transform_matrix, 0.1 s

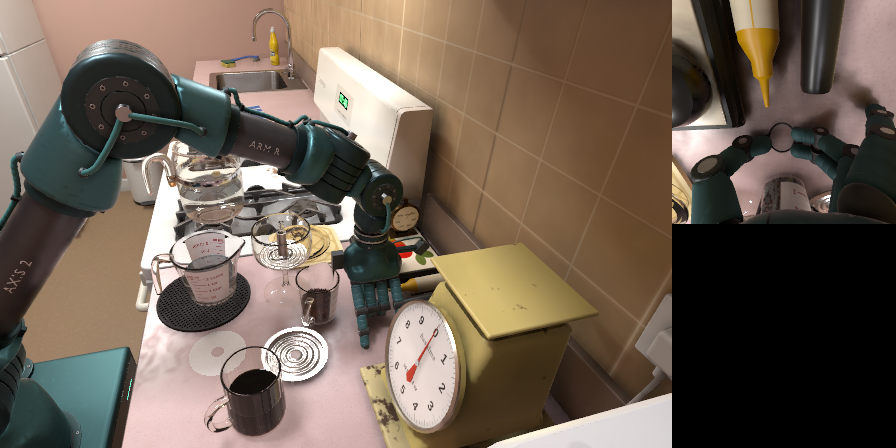R 621 85 918, 0 -3 -100, -1 -100 3, 20, tips 0 -23 128, 35 93 136, 12 16 131, -12 15 130, -35 94 136. Camera 420 -440 1460, 21 81 -54, 97 -25 0
matrix: 1.000 -0.014 0.004 0.621 -0.014 -1.000 -0.025 0.085 0.005 0.025 -1.000 0.918; gripper: 0.020; thumb: 0.000 -0.023 0.128; index: 0.035 0.093 0.136; middle: 0.012 0.016 0.131; ring: -0.012 0.015 0.130; little: -0.035 0.094 0.136

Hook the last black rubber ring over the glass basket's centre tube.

matrix: 1.000 -0.014 0.004 0.621 -0.014 -1.000 -0.020 0.085 0.004 0.020 -1.000 0.927; gripper: 0.006; thumb: 0.000 -0.021 0.128; index: 0.035 0.092 0.137; middle: 0.012 0.014 0.130; ring: -0.012 0.013 0.130; little: -0.035 0.091 0.138
